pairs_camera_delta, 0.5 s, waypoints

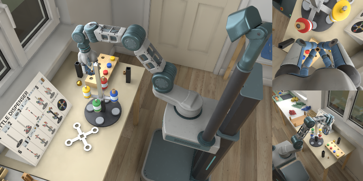R -256 -111 1426, 10 67 73, -88 -28 37, 13, tips 0 -15 155, 15 0 155, 0 17 157, -17 0 156. Base. Camera 1281, 2 -62 -78

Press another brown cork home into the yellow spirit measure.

position x=-23 y=+58 z=-90 rotation rx=+0.9 ry=-9.6 rz=-12.9 grip=-13 thumb thumb_x=+0 thumb_y=+21 thumb_z=-13 index index_x=-32 index_y=+0 index_z=-22 middle middle_x=-1 middle_y=-37 middle_z=-27 ring ring_x=+35 ring_y=+0 ring_z=-24 | base forward=+0 left=+0 turn_left=+0.0
